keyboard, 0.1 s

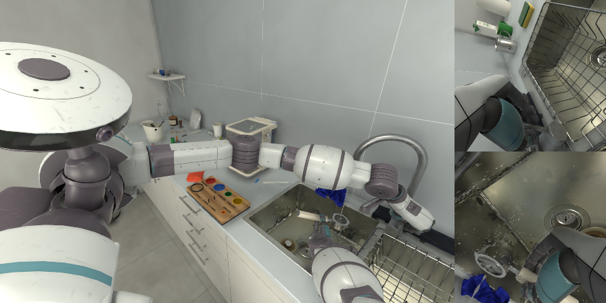R 386 715 691, 33 -18 93, 0 98 19, 16, tips 22 41 152, 34 78 155, 9 78 154. L 600 587 540, 38 77 52, -69 -14 71, 9, tips 21 -43 153, 33 -73 155, 9 -72 155. Base. Camera 696, -2 45 89, 100 5 0

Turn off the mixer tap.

R> x15 L> x1
